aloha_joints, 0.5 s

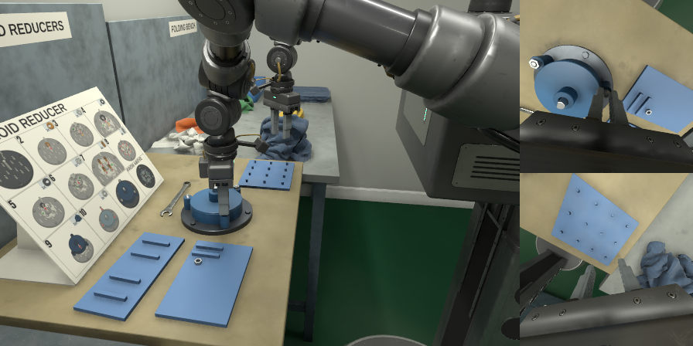R joints 116 40 -118 127 -69 9 -53, 430 -270 967, 0 0 -100, 73 -68 0, 42. L joints 113 4 -131 102 -47 16 -161, 502 81 911, 0 0 -100, -24 97 0, 12. Torso joints 721. Base. Camera 300 713 1306, 17 -89 -43, -98 -19 0
[1.976, 0.064, -2.288, 1.774, -0.823, 0.273, -2.806, 0.11, 2.022, 0.693, -2.066, 2.224, -1.211, 0.158, -0.919, 0.38, 0.721, 0.000, 0.000, 0.000]

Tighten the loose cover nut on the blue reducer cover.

[1.974, 0.066, -2.282, 1.775, -0.829, 0.270, -2.768, 0.25, 2.022, 0.693, -2.065, 2.224, -1.211, 0.159, -0.919, 0.38, 0.721, 0.000, 0.000, 0.000]
